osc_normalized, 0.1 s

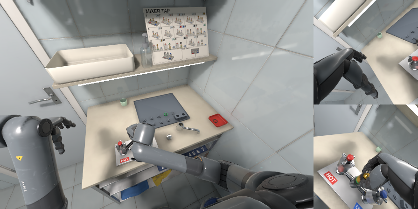R 477 10 117, 3 1 -100, 95 32 3, 22, tips 17 26 124, 25 63 125, 6 65 124, -13 40 66. L 468 267 272, 0 0 -100, -100 0 0, 96, tips 17 13 122, 29 -106 123, 6 -107 125, -18 -107 121. Base. Camera 130 -22 681, 71 -19 -68, -26 -96 0

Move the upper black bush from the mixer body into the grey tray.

[0.000, -0.002, 0.009, 0.000, 0.000, 0.000, 0.87, 0.000, 0.000, 0.000, 0.000, 0.000, 0.000, 0.000, 0.000, 0.000, 0.000, 0.000, -0.010, 0.000, 0.000, 0.000, 0.000, 0.000, 0.000, -1.00, 0.000, 0.000, 0.000, 0.000, 0.000, 0.000, 0.000, 0.000, 0.000, 0.000, 0.000, 0.000, 0.000, 0.000, 0.000]
